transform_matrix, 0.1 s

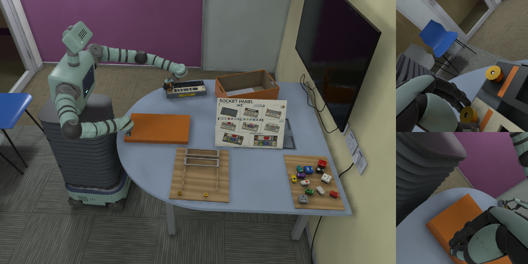R 379 -220 132, 0 0 -100, -17 99 0, 0, tips 13 35 104, 20 41 105, 5 41 105. L 529 355 61, 0 0 -100, 100 -2 0, 25, tips 13 -20 104, 20 -57 105, 5 -58 106. Base. Camera 874 -1530 1419, -5 73 -68, 100 8 2
right matrix: -0.985 -0.171 -0.001 0.379 -0.171 0.985 0.005 -0.220 0.000 0.005 -1.000 0.132; gripper: 0.000; thumb: 0.013 0.035 0.104; index: 0.020 0.041 0.105; middle: 0.005 0.041 0.105
left matrix: 0.022 1.000 -0.001 0.529 1.000 -0.022 0.004 0.355 0.004 -0.001 -1.000 0.061; gripper: 0.025; thumb: 0.013 -0.020 0.104; index: 0.020 -0.057 0.105; middle: 0.005 -0.058 0.106
base: 0.000 0.000 0.000

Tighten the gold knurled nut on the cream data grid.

right matrix: -0.985 -0.171 -0.001 0.379 -0.171 0.985 0.004 -0.220 0.000 0.004 -1.000 0.132; thumb: 0.013 0.038 0.103; index: 0.019 0.039 0.104; middle: 0.006 0.040 0.104
left matrix: -0.403 0.915 0.004 0.530 0.915 0.403 0.007 0.355 0.005 0.006 -1.000 0.061; gripper: 0.038; thumb: 0.013 -0.014 0.104; index: 0.020 -0.064 0.105; middle: 0.005 -0.065 0.106
